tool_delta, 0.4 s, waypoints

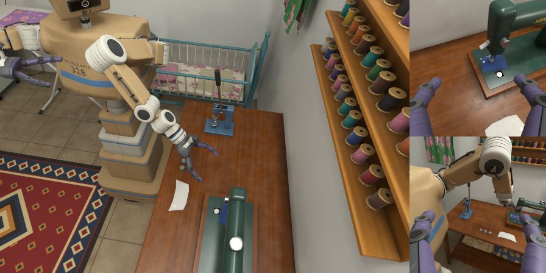R -490 486 628, 97 18 14, 15 -5 -99, 126, tips 0 -74 146, 0 74 147. L 39 751 432, 68 63 -37, -48 0 -88, 112, tips 0 64 146, 0 -64 147. Camera 1737, 3 80 60, 100 -4 0

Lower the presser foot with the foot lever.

done
